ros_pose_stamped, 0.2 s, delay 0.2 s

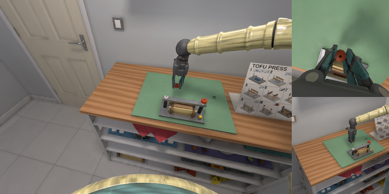R 783 -160 126, 1 0 -100, -8 -100 0, 28. Base. Camera 132 3 640, 71 3 -70, 5 -100 0
pose: {position: {x: 0.7833, y: -0.1596, z: 0.1255}, orientation: {x: 0.999, y: -0.041, z: 0.004, w: 0.000}}
gripper: {position: 0.0275}
base: {forward: 0.0000, left: 0.0000, turn_left: 0.000}

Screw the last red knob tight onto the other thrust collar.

pose: {position: {x: 0.7305, y: -0.1233, z: 0.1538}, orientation: {x: 0.967, y: 0.255, z: -0.001, w: 0.000}}
gripper: {position: 0.0265}
base: {forward: -0.0001, left: 0.0000, turn_left: 0.000}
